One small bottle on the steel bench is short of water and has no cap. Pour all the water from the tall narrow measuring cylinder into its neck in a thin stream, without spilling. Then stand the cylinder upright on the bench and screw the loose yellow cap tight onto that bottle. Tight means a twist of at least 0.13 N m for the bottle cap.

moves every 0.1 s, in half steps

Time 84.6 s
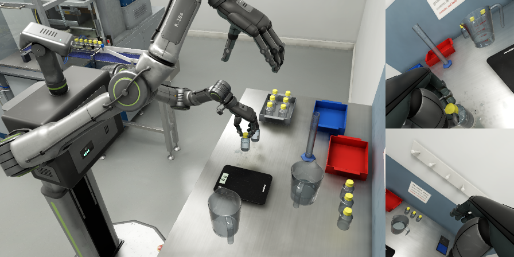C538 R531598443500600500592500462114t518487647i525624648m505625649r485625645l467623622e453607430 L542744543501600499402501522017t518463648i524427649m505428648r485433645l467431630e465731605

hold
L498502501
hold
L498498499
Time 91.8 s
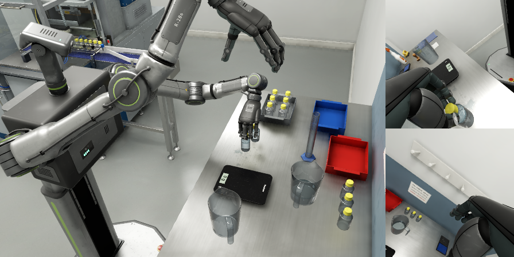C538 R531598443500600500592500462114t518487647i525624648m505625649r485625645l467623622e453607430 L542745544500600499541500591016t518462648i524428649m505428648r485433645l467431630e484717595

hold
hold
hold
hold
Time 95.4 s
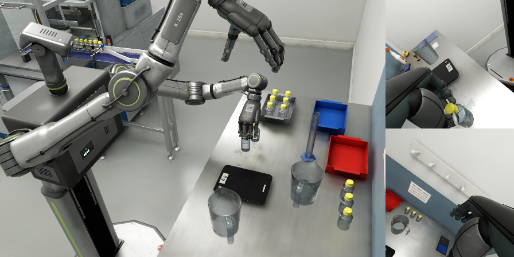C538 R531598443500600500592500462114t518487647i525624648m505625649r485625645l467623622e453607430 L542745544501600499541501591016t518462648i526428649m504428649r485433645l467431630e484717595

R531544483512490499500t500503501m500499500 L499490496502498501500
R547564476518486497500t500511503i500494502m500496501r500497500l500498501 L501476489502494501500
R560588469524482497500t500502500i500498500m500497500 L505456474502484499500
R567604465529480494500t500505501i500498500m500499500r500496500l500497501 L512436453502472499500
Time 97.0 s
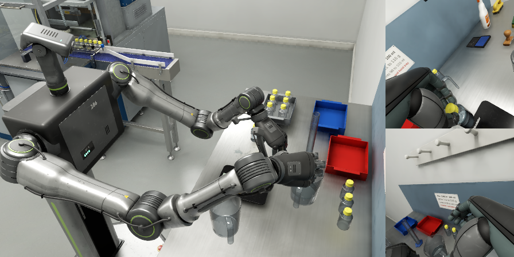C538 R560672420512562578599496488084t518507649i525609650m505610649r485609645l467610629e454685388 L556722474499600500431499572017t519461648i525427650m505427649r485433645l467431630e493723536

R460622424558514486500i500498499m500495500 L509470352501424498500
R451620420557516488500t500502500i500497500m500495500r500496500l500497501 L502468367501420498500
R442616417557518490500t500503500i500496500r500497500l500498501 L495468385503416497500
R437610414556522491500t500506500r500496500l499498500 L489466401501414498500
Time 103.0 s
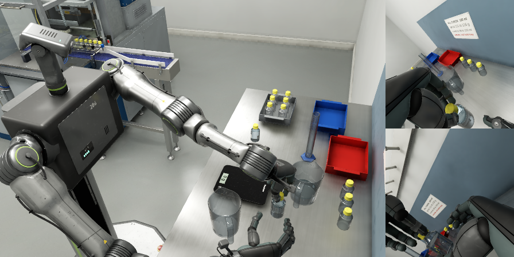C538 R546719405538500592592500462066t518513648i525597650m505597649r485599645l467601630e420738388 L554705419500600500432500426017t517462648i524427650m505427649r485433645l467431630e477654465

hold
hold
hold
hold
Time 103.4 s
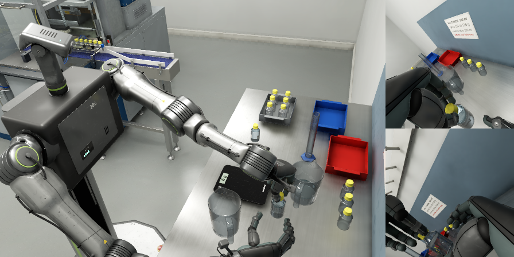C538 R546719405538500592592500462066t518513648i525597650m505597649r485599645l467601630e420738388 L554705419500600500432500426017t517462648i524427650m505427649r485433645l467431630e477654465

hold
hold
hold
hold
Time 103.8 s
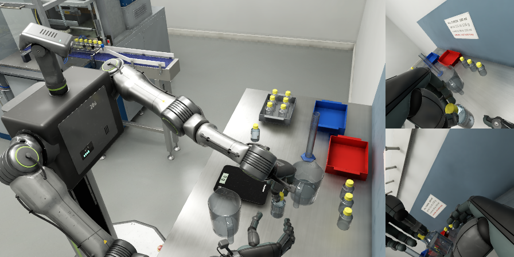C538 R546719405538500592592500462066t518513648i525597650m505597649r485599645l467601630e420738388 L554705419500600500432500426017t517462648i524427650m505427649r485433645l467431630e477654465

hold
hold
hold
hold
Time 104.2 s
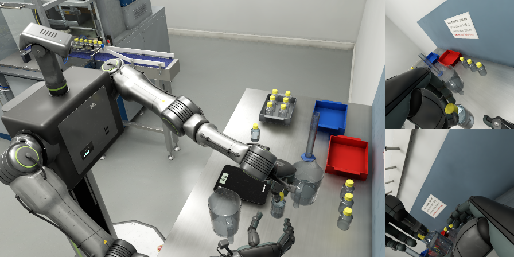C538 R546719405538500592592500462066t518513648i525597650m505597649r485599645l467601630e420738388 L554705419500600500432500426017t517462648i524427650m505427649r485433645l467431630e477654465

hold
hold
hold
Lt503478493m501510496
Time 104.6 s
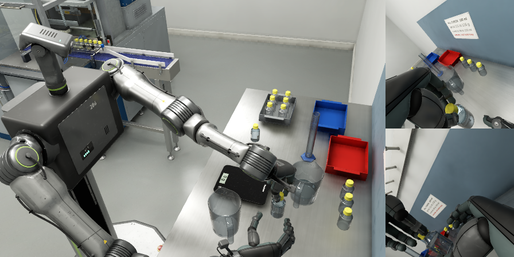C538 R546719405538500592592500462066t518513648i525597650m505597649r485599645l467601630e420738388 L554705419500600500432500426017t517462648i524427650m505427649r485433645l467431630e477654465

hold
hold
hold
hold
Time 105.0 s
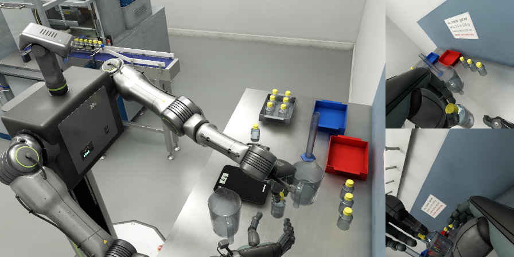C538 R546719405538500592592500462066t518513648i525597650m505597649r485599645l467601630e420738388 L554705419500600500432500426017t519462648i524427649m505428649r485433645l467431630e477654465

hold
hold
hold
hold
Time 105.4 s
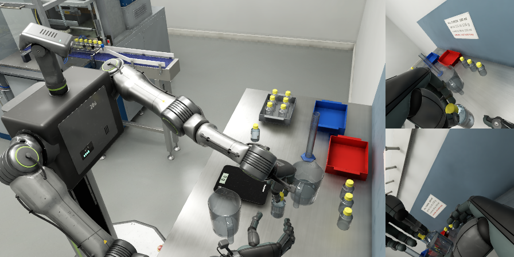C538 R546719405538500592592500462066t518513648i525597650m505597649r485599645l467601630e420738388 L554705419500600500432500426017t519462648i524427649m505428649r485433645l467431630e477654465

hold
hold
hold
hold
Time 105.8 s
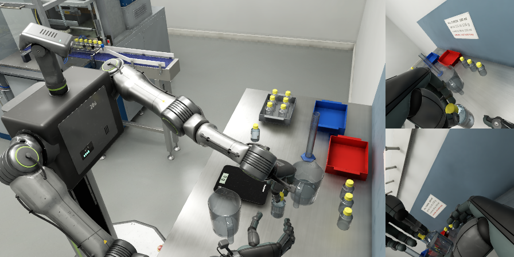C538 R546719405538500592592500462066t518513648i525597650m505597649r485599645l467601630e420738388 L554705419500600500432500426017t519462648i524427649m505428649r485433645l467431630e477654465

hold
hold
hold
hold
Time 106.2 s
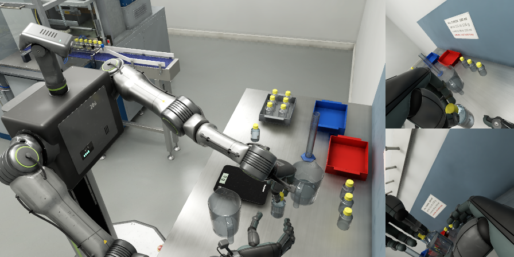C538 R546719405538500592592500462066t518513648i525597650m505597649r485599645l467601630e420738388 L554705419500600500432500426017t519462648i524427649m505428649r485433645l467431630e477654465

hold
hold
hold
hold
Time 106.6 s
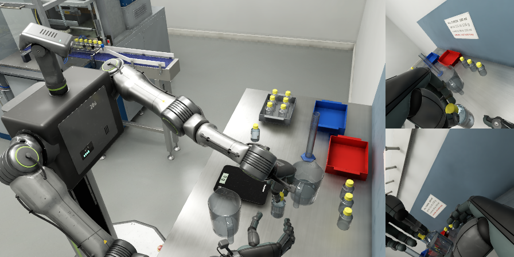C538 R546719405538500592592500462066t518513648i525597650m505597649r485599645l467601630e420738388 L554705419500600500432500426017t519462648i524427649m505428649r485433645l467431630e477654465

hold
Lt501477492m500509496
hold
hold
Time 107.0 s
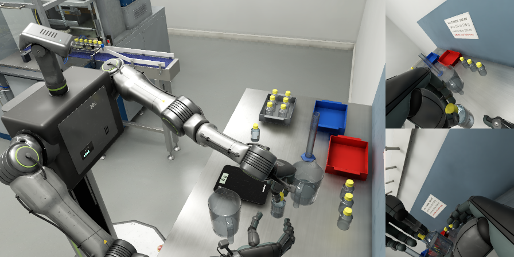C538 R546719405538500592592500462066t518513648i525597650m505597649r485599645l467601630e420738388 L554705419500600500432500426017t518462648i524427649m504428649r485433645l467431630e477654465

hold
hold
hold
hold
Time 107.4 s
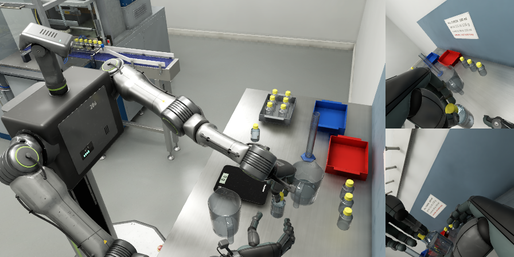C538 R546719405538500592592500462066t518513648i525597650m505597649r485599645l467601630e420738388 L554705419500600500432500426016t518462648i524427649m504428649r485433645l467431630e477654465

hold
hold
hold
hold
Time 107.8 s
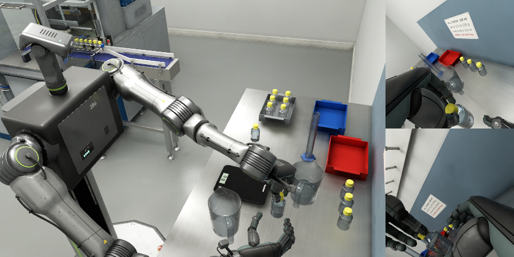C538 R546719405538500592592500462066t518513648i525597650m505597649r485599645l467601630e420738388 L554705419500600500432500426016t518462648i524427649m504428649r485433645l467431630e477654465

hold
hold
hold
Lt500478493
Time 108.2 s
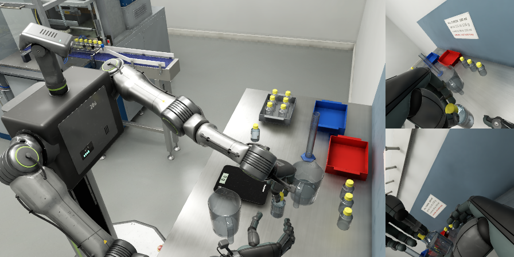C538 R546719405538500592592500462066t518513648i525597650m505597649r485599645l467601630e420738388 L554705419500600500432500426016t518462648i524427649m504428649r485433645l467431630e477654465

hold
hold
hold
hold
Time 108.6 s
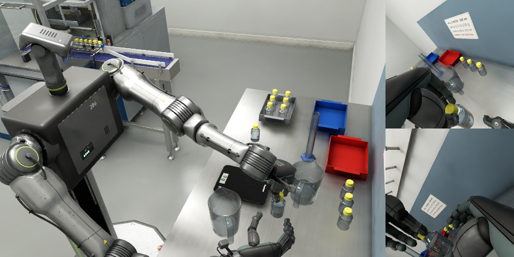C538 R546719405538500592592500462066t518513648i525597650m505597649r485599645l467601630e420738388 L554705419500600500432500426017t517462648i524428649m504428649r485433645l467431630e477654465

hold
hold
hold
hold
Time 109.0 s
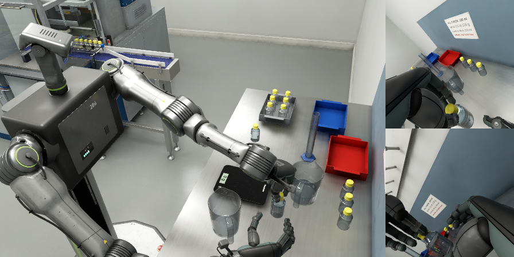C538 R546719405538500592592500462066t518513648i525597650m505597649r485599645l467601630e420738388 L554705419500600500432500426017t517462648i524428649m504428649r485433645l467431630e477654465

hold
hold
hold
hold
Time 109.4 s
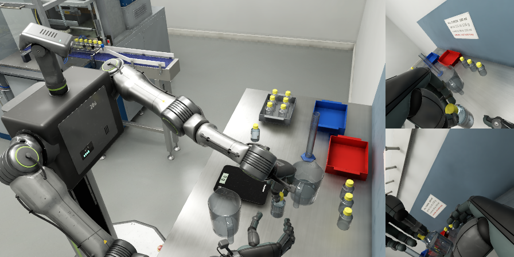C538 R546719405538500592592500462066t518513648i525597650m505597649r485599645l467601630e420738388 L554705419500600500432500426017t517462648i524428649m504428649r485433645l467431630e477654465

hold
hold
hold
hold
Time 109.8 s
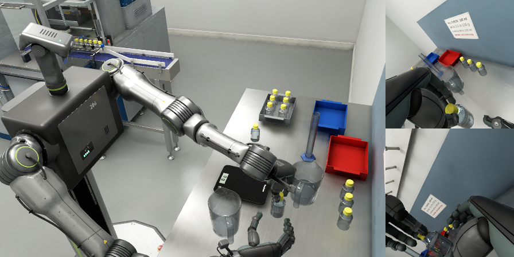C538 R546719405538500592592500462066t518513648i525597650m505597649r485599645l467601630e420738388 L554705419500600500432500426017t517462648i524428649m504428649r485433645l467431630e477654465

hold
hold
R498498509 L491500511e507524504
R500500515 L487502514
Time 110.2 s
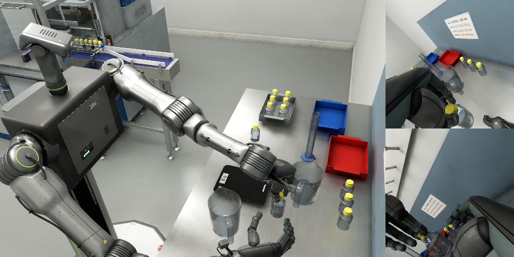C538 R546719405538500592592500462066t518513648i525597650m505597649r485599645l467601630e420738388 L554705419500600500432500426017t517462648i524428649m504428649r485433645l467431630e477655465

R499504527 L484510517
R500508537t500501500r500499500 L481514522t502477492
R500510546 L481514522
R503510549i500499500m500499500r500498500l500499500 L482510517
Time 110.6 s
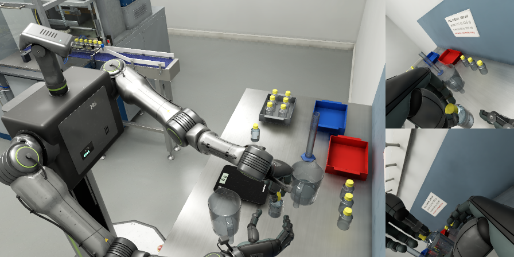C538 R546720410538500592592500462066t518514648i525597650m505597649r485598645l467601630e420739392 L552707421500600500432500426017t517462648i524428649m504428649r485433645l467431630e479670467

R505508548t500502500
R509504547t500507499i500496499m500498499r500498500l500498500
R510500543t500502500i500498500m500498500 L496498507
R511498539t500504500i500497500m500497500
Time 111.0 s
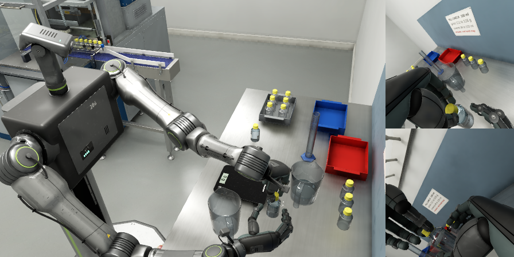C538 R548722417538500592592500462059t518518648i525594649m505595649r486596645l467598630e421740397 L551708421500600500432500427017t517462648i524428649m504428649r485433645l467431630e479673468

R509498531t500498500i500501500m500499500
R506498523i500501500
Ri500501500
hold
